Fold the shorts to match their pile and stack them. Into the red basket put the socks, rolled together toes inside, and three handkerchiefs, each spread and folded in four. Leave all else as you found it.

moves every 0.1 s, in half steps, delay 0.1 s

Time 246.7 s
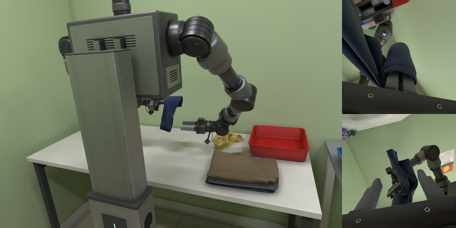C517 R506616558402495517483500401070e573566497 L498582567598505483517444581004e399591528

R497502500
hold
hold
hold
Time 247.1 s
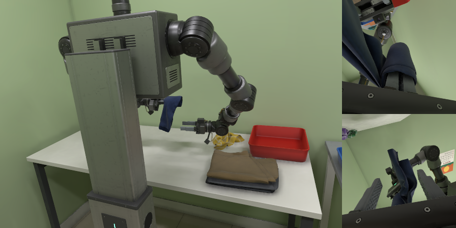C517 R505616558402495517483500401070e573566497 L497582567598505483517444581004e399591528

R500500500
hold
hold
hold
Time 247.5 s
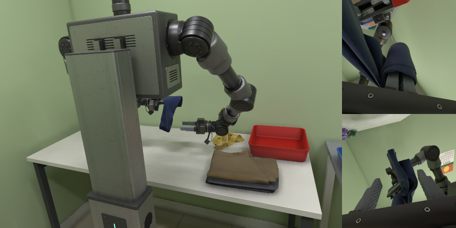C517 R505616558402495517483500401070e573566497 L497582567598505483517444581004e399591528

hold
hold
hold
hold
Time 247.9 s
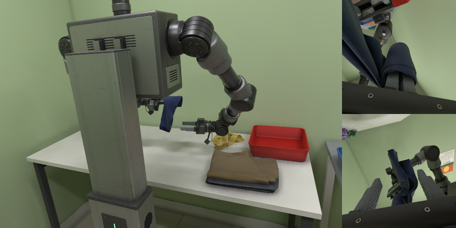C517 R505616558402495517483500401070e573566497 L497582567598505483517444581004e399591528

hold
hold
hold
R476492499500500500525
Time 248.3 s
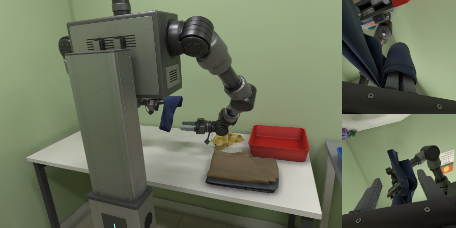C517 R505616558402495517483500401070e573566497 L497582567598505483517444581004e399591528

R452484501
R436484504
R438492507
R438496510
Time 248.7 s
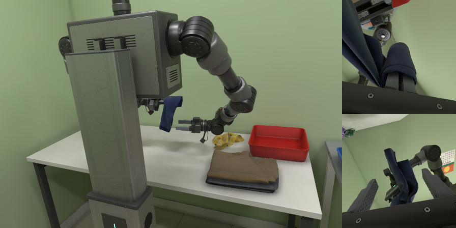C517 R498614558402495517483500401094e572567496 L498582567598505483517444581004e399591528

R439496512
R437496512
R442498509
R460498505
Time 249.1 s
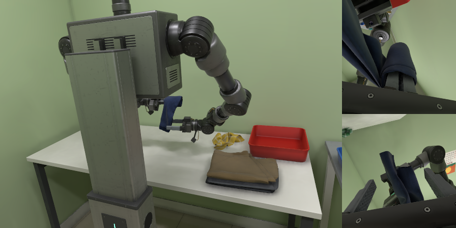C517 R486613560402495517483500401095e566570497 L497582567598505483517444581004e399591528

hold
hold
hold
hold
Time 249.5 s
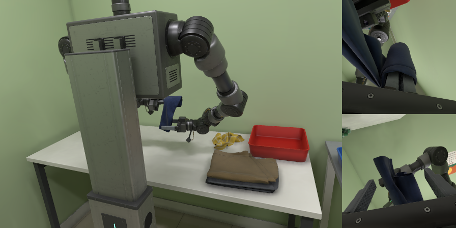C517 R480613561402495517483500401095e564571498 L497582567598505483517444581004e399591528

hold
hold
R500500500500500500460
R500500500500500500460
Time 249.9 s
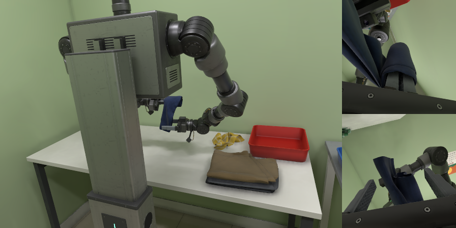C517 R481613561402495517483500401095e564571498 L497582567598505483517444581004e399591528

R500500500500500500460
R500498500500500500460
R500498500500500500460
R500500500500500500460
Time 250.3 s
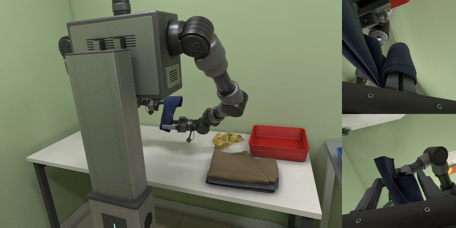C517 R481613561402495517483500401060e564571498 L497582567598505483517444581004e399591528

R500500500500500500460
R500500500500500500465
hold
hold
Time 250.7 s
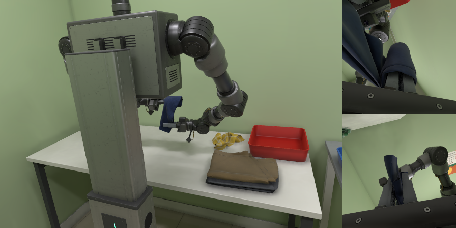C517 R481613561402495517483500401006e564571498 L497582567598505483517444581004e399591528

hold
hold
hold
hold
